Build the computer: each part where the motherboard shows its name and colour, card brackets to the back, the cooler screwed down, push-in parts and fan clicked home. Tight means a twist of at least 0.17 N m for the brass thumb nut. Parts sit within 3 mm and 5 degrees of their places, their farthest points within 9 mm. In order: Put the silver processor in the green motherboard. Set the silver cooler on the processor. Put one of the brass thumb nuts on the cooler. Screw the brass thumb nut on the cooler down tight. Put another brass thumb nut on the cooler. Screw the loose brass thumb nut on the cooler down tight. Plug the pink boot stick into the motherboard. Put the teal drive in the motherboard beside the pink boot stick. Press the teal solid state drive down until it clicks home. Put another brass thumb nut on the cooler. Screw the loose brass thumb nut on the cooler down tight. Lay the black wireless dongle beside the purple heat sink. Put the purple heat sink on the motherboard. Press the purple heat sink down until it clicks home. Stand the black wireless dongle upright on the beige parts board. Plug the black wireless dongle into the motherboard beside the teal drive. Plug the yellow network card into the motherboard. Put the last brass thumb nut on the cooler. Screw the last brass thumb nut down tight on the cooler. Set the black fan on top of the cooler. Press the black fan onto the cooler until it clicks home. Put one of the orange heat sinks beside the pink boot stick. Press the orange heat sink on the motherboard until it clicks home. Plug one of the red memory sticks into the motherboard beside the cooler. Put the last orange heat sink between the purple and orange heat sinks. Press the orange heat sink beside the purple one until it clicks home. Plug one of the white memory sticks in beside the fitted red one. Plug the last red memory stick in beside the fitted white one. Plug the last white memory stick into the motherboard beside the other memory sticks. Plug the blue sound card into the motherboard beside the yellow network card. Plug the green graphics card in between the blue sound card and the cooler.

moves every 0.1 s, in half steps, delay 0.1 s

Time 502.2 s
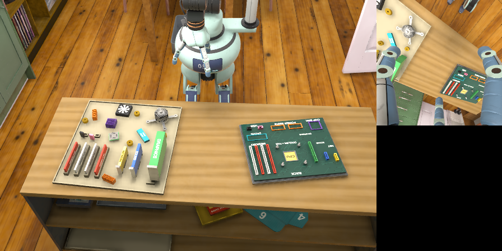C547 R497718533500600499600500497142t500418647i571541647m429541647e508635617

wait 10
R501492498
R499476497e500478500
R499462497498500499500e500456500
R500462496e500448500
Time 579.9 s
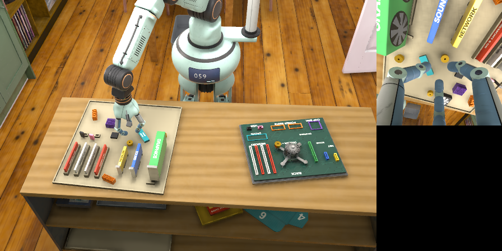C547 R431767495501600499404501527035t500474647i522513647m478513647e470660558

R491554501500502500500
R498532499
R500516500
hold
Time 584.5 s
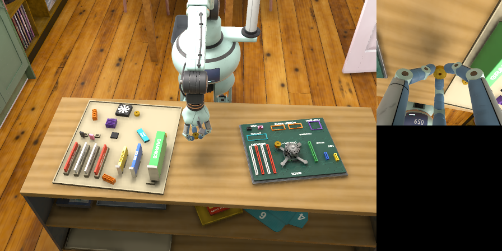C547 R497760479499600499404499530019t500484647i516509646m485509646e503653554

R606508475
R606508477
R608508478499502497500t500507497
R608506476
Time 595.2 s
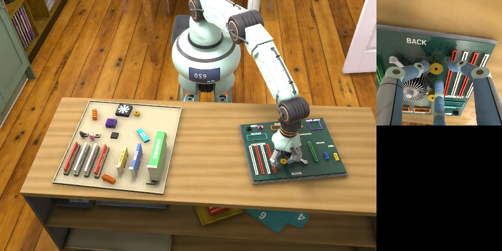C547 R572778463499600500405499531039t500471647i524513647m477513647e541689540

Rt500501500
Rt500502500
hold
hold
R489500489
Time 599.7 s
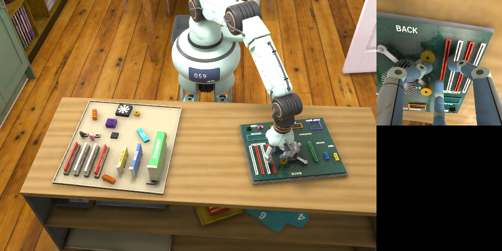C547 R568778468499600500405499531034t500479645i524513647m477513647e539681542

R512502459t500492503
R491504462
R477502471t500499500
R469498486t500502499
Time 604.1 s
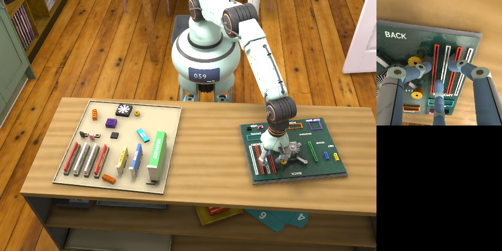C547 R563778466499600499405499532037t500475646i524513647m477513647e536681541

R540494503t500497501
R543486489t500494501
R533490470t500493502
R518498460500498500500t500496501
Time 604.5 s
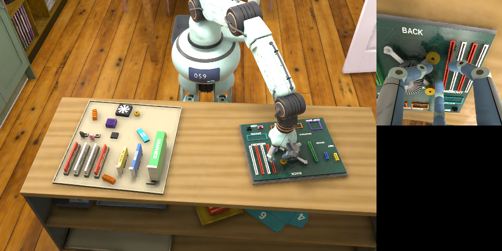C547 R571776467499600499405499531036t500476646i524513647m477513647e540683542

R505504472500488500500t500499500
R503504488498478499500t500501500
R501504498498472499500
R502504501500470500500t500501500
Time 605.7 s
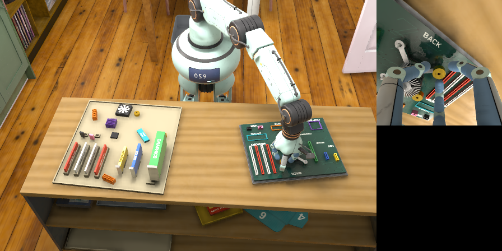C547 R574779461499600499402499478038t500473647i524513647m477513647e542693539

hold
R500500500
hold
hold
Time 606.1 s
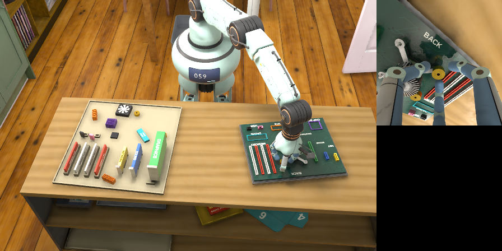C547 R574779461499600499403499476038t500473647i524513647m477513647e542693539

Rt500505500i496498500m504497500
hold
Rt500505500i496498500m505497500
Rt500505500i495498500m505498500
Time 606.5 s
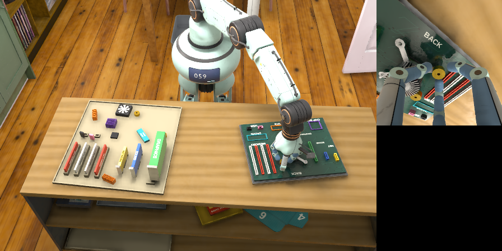C547 R574779461499600499403499476031t500477647i521512647m480511647e542693539

Rt500505500i496498500m505498500
Rt500505500i496497500m505498500
Rt500505500i496497500m502499500
Rt500500499i496497500m500500499
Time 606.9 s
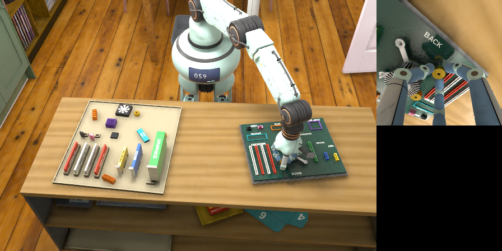C547 R574779461499600499403499476022t500482647i517510647m484510647e542693539

Ri498499500
Rt500510495i489494494m513492493
Rt500519491i480489487m523486487
Rt500519491i480489487
R500500500500516500500t500518492
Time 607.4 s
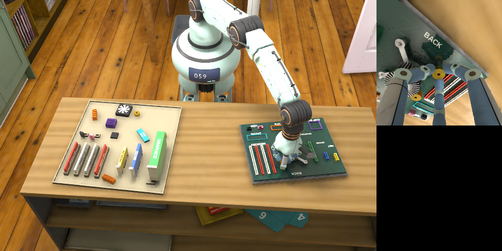C547 R574779461499600499403499476018t500483646i514508646m485509646e542693539

R500500500500544500500m522486487
R500500500500566500500i479490487m522485486
R500500500499572502500t500518491
R500500500497572501500i478490486m522484485
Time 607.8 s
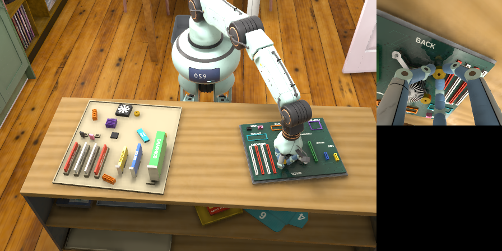C547 R574779461499600500401499511017t500484646i515507646m485510646e542694539

R500500500498574499500i477490486
R500500500500556500500m522483485
R500500500500528500500i476491486m521482485
Rt500520489i474490483m524480482
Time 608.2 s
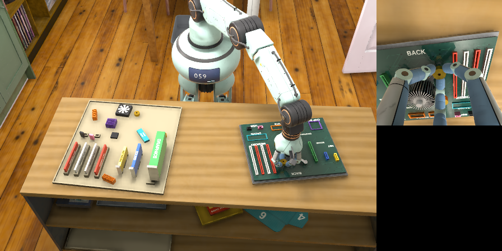C547 R574779461499600500416500554017t500484646i515506646m486511646e542693539

Rt500522487i471489480m526479480
Rt500523487i470489480m526478479
R500500500500498500500t500512495i484494492m514488492
R500500500500494500500t500499500i500500501m501500500
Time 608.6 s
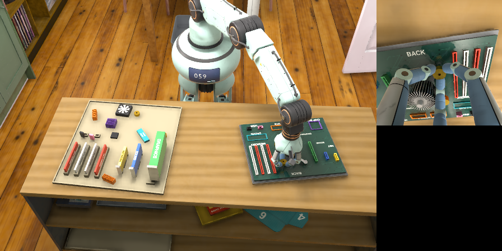C547 R574779461500600499416500554017t500485646i515506646m486511646e542693539

R500500500500472500500t500497500i502501500m498501500
R500500500500432500500t500496500i503502500m497502500
R500500500502404501500t500492499i506504499m493503499
R500500500502396501500t500492500i506505500m492503500
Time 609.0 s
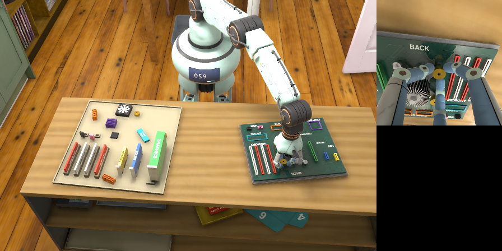C547 R574779461499600499402500522024t500480647i517508646m483512647e542693539

R500500500500420500500i504504500m495501500
R500500500500462500500t500498500
R500500500500490500500m500499500
hold
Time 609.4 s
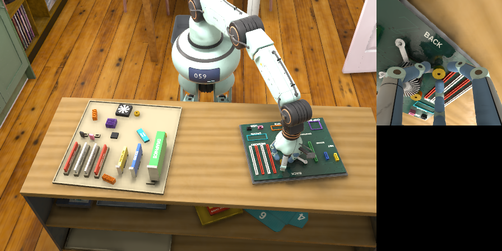C547 R574779461499600499403499476036t500474646i522512646m477514647e542693539

hold
Rt500504500i496498500m504497500
hold
Rt500504500i496498500m504497500
Rt500504500i496498500m504497500
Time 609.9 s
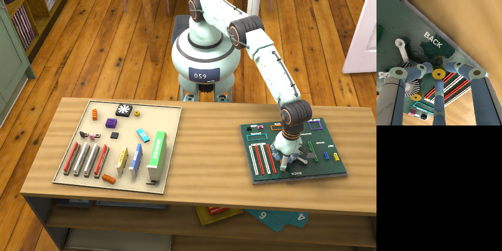C547 R574779461499600499403499476029t500477646i519511647m480511647e542693539

Rt500504500i496498500m504498500
Rt500504500i496498500m504498500
Rt500504500i496498500m501500500
Rt500499500i499500499m502499499
Rt500508496i488494493m513493493
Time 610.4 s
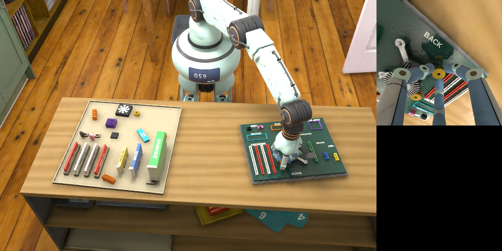C547 R574779461499600499403499476021t500482647i516509647m483510647e542693539

Rt500516491i479488486m523487486
Rt500516492i480488488m521488487
hold
R500498500500512500500
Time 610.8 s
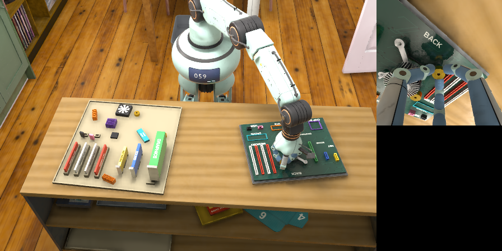C547 R574779461499600499403499476018t500483645i514508645m485509646e542693539

R500498500500534500500
R500498500500548500500m519488488
R500498500498554499500
R501498498498556499500t500517491i477490486m519483486
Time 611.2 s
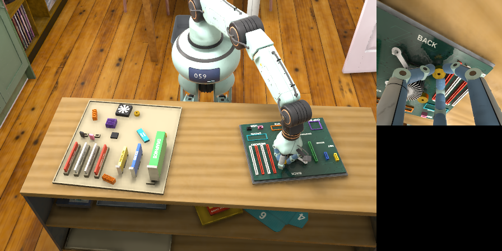C547 R574779462499600500400499502018t500483645i515506646m487511646e542693539

R501498498500554500500t500519490i474489483m520481484
R501498498500554500500t500521489i471489481m522479482
R501498498499556502500m522478482
R501498498499544502500t500521488m521477482
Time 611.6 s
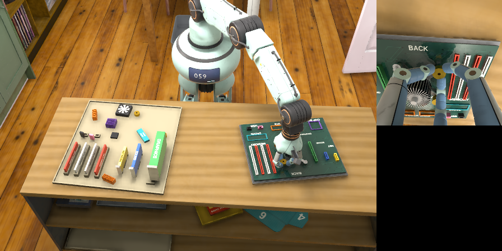C547 R574779462499600500409500541017t500483645i516506646m488512645e542693539

R501498498498522499500i470490481
hold
R499498497500502500500m519475482
hold
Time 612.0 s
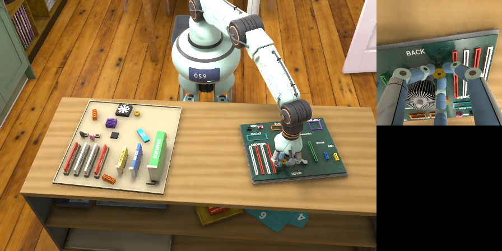C547 R574779462499600499416500554017t500483645i516506646m489512645e542693539

hold
R501498498500498500500t500511495i484494492m512488492
R501498498500486500500t500501500i499500500m501500500
R501498498500452500500t500498500i502501500m498501500
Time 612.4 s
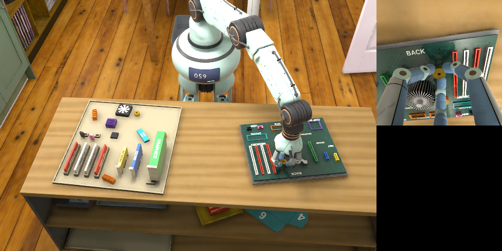C547 R574779462499600500415499552018t500483645i516506646m489512646e542693539

R499498497500416500500t500496500i503502500m497502500
R499500497500400500500t500493500i506503500m493502500
R500500500502402501500t500493501i505505500m492501500
R500500500502438501500t500496501m492500500
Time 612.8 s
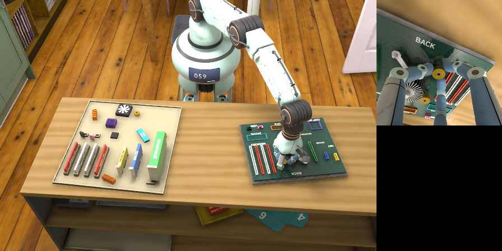C547 R574779461499600499400499495028t500477646i520509646m483514646e542693539

R500500500501476498500i501503500m496499500
hold
hold
Rt500505500i496498500m503497500
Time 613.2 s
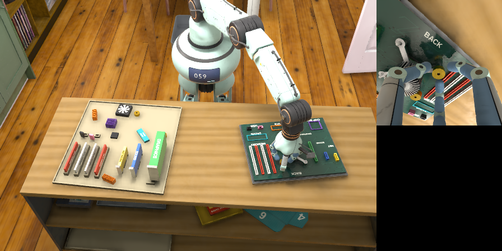C547 R574779461500600499403499476035t500475647i522512646m478514646e542693539

hold
Rt500505500
Rt500505500i496498500m504498500
Rt500505500i496498500m504498500
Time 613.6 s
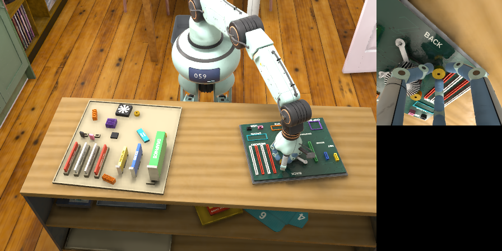C547 R574779461500600499403499476027t500480647i519510646m480511646e542693539

Rt500501500i496498500
Rt500499499i496498500m501499500
Ri496498500m499500500
Rt500507498i495497498m506497498
Rt500516494i486492492m516491492
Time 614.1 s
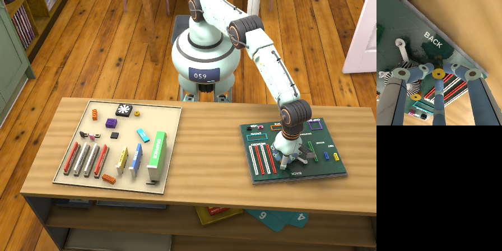C547 R574778461500600499403499476022t500480647i515508647m482510647e542693539

R500502500500504500500i485492491m518490491
R500500500499524502500t500517492i482490489m519489489
R500500500499544502500i481489488m520488488
R498500499500552500500
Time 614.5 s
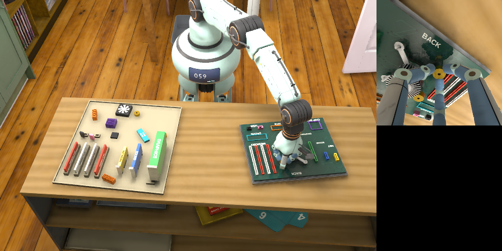C547 R574779461499600499401499488018t500483646i514507646m485510646e542693539

R498500499500554500500m518486488
R500500500500554500500t500516492i480493488
R500500500498554499500i479496489m516484489
R500498500498554499500t500517491i477497487m516481487
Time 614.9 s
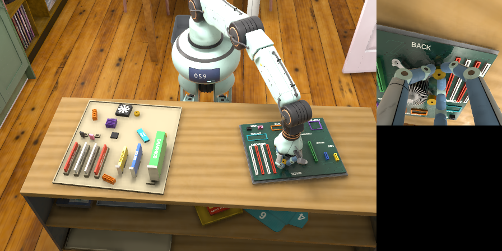C547 R574779461499600500404500528017t500484646i515503645m488513645e542694539

R499498502500552500500t500519489i474497485m517478485
R500498500500532500500t500521488i471497483m518475483
Rt500522487i469498482m517472482
R499498502i469499483m517471482
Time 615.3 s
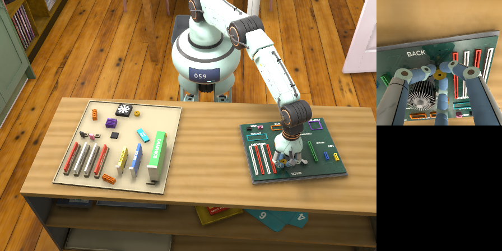C547 R574779461500600499416500554016t500485646i515501645m490515645e542693539

Ri469500483m517470482
Rt501521488i469501483m516469481
Rt501516492i475498487m515476486
R499496502t500506498i492499497m506493497
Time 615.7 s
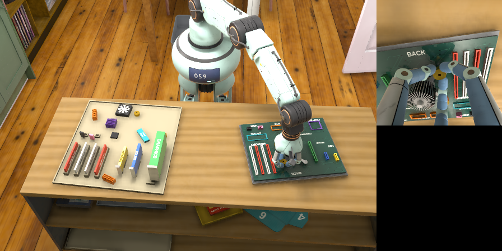C547 R574779461500600499416500554016t500485646i515501645m490515645e542693539

R499492502t500499500i501500500m499501500
R500486500t500497500i502502500m497502500
R498478499499502502500t500496499i503503500m495502500
R493460502t500492499i506508500m491501500
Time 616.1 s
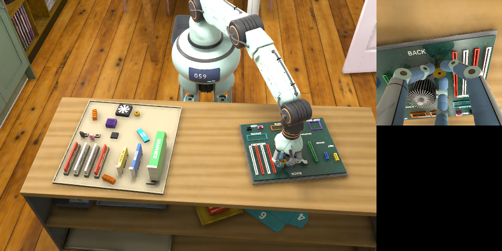C547 R574777461500600499416500554021t500482646i517501645m488517645e542692539

R483448504t500493500i505509501m492498501
R460444508500498500500i503508501m493497501
R436452515i501506501m496497501
R413464519500496500500m498498501
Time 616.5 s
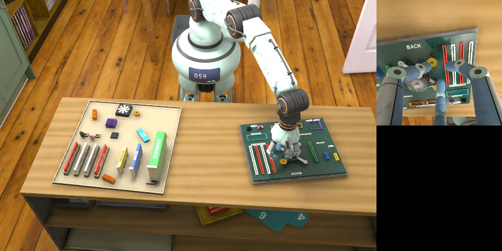C547 R568766463499600499416500554034t500475646i522510646m480515646e539683541

R399478520
R395488521502496501500
R394494523502494501500
R394496523
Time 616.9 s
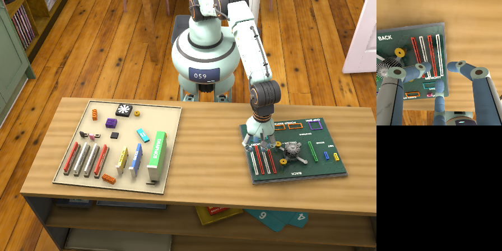C547 R546762467499600499414500551035t500474646i522512646m478513647e528668545

R394496523500496500500
R397496522500496500500
R394494523502496501500
R395494521502494501500
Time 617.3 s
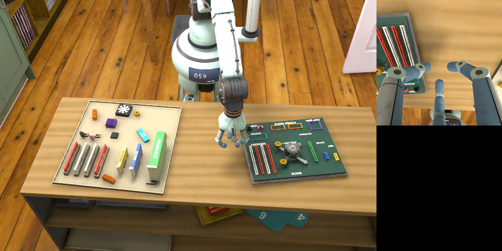C547 R523761472500600499413500549035t500474646i522512646m478513647e516659549

R392496522
R395496521500496500500
R394498523500496500500
R394496523500496500500
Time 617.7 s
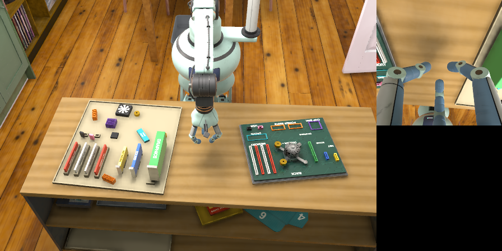C547 R500760477500600499411500545035t500474646i522512646m478513647e505655552

R395496521500494500500
R394496523
R392496522501496503500
R395496521501496503500
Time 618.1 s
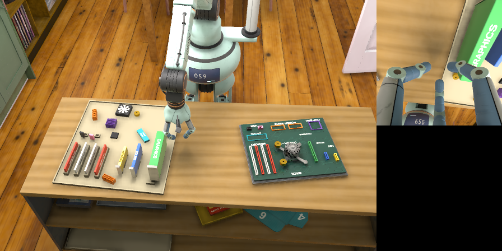C547 R477760482500600499409501543035t500474646i522512646m478513647e494652555

R392496522500494500500
R397496522500494500500
R397498522
R395498521499496502500
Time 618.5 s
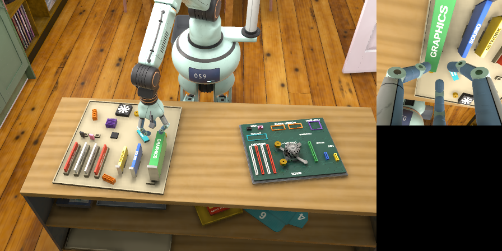C547 R453759487500600499408500539035t500474646i522512646m478513647e484653558

R393496520500496500500
R395496521500496500500
R395498521499496502500
R395496521499494502500
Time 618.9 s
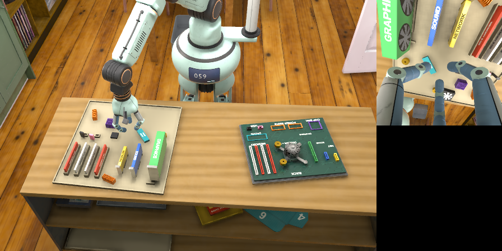C547 R430758492500600499407501536035t500474646i522512646m478513647e473657559

R394498523
R394502523500496500500
R395508521500496500500
R407524517499496502500
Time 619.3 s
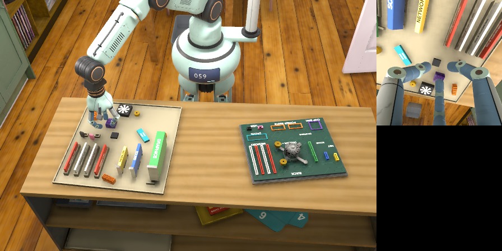C547 R407758497500600499405501533035t500474646i522512646m478513647e461664561

R419542515499496502500
R446554511
R467558506
R484546502499498502500
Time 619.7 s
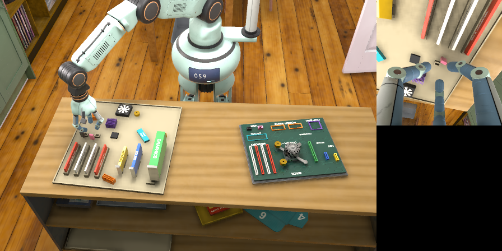C547 R392767501500600499405501530035t500474646i522512646m478513647e450676560

R495530502
R500514500
hold
hold
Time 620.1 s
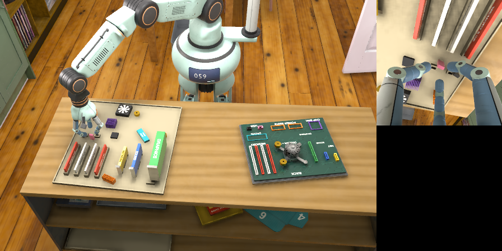C547 R391773501500600499404500530035t500474646i522512646m478513647e449681560

hold
R499504502t500504501i497498501m504497500
R499510502502500501500
R499518502t500504500i496498500
R500524500502500501500t500508496i489494495m511493495
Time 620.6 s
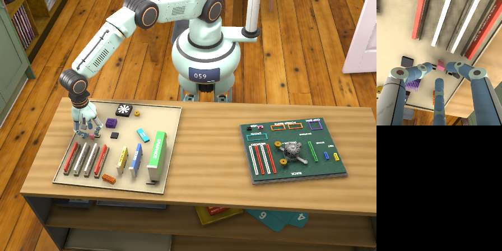C547 R391774501499600499404500530029t500478647i520511647m481511647e448681559

R499528502t500501500i499500500m500499500
R500526500
R500520500t500497502m495503502
R500512500i502501501
